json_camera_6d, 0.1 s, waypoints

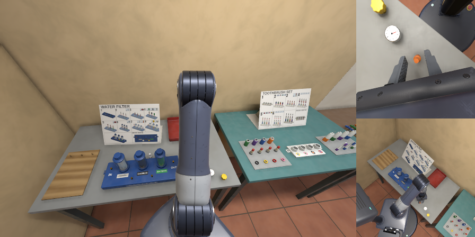R 115 290 744, 30 81 50, -49 58 -65, 38. Base. Camera 791, 0 -74 -67
{"arm": {"position": [0.115, 0.290, 0.744], "rotation": [0.820, 0.048, -0.570, -0.488, 0.579, -0.653], "gripper": 0.038}, "base": [0.000, 0.000, 0.000]}

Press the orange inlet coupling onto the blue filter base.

{"arm": {"position": [0.115, 0.293, 0.747], "rotation": [0.818, 0.044, -0.573, -0.488, 0.581, -0.652], "gripper": 0.038}, "base": [0.000, -0.001, 0.000]}
